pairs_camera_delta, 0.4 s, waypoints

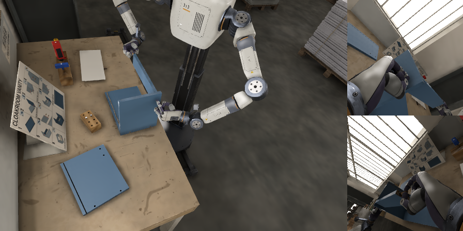R -241 -364 1268, 43 74 -52, -89 24 -39, 0, tips 18 38 105, 19 56 108, 6 45 63, -10 43 56, -22 42 51. L -81 -70 1088, -64 -69 34, 74 -44 51, 0, tips 21 -44 80, 18 -47 124, 6 -44 75, -10 -40 66, -23 -39 60. Base. Camera 1888, 16 -63 -76

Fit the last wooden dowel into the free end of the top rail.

R: position x=+2 y=+3 z=-2 rotation rx=+0.0 ry=+0.2 rz=+0.6 thumb thumb_x=+4 thumb_y=+25 thumb_z=-20 index index_x=+7 index_y=-26 index_z=-23 middle middle_x=+0 middle_y=+0 middle_z=+0 ring ring_x=+0 ring_y=+0 ring_z=+0 little little_x=+1 little_y=-1 little_z=+1 | L: position x=+0 y=-2 z=+2 thumb thumb_x=+0 thumb_y=+0 thumb_z=+0 index index_x=+0 index_y=-1 index_z=+0 middle middle_x=+0 middle_y=+0 middle_z=+0 ring ring_x=+0 ring_y=+0 ring_z=+0 little little_x=+0 little_y=+0 little_z=+0 | base forward=+0 left=+0 turn_left=+0.0
